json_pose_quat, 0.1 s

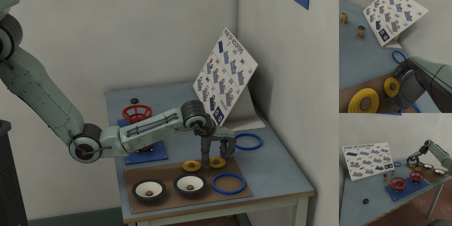R 423 -515 28, 1 0 -100, 94 -34 1, 74, tips 19 10 149, 30 103 150, 8 104 150, -13 49 80. Base. Camera -947 -1022 999, 79 39 -48, 42 -91 -5
{"arm": {"position": [0.423, -0.515, 0.028], "rotation": [0.003, 0.820, 0.573, 0.003], "gripper": 0.074, "thumb": [0.019, 0.010, 0.149], "index": [0.030, 0.103, 0.150], "middle": [0.008, 0.104, 0.150], "ring": [-0.013, 0.049, 0.080]}, "base": [0.000, 0.000, 0.000]}

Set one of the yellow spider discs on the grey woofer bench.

{"arm": {"position": [0.423, -0.514, 0.022], "rotation": [0.004, 0.820, 0.573, 0.003], "gripper": 0.075, "thumb": [0.019, 0.009, 0.149]}}
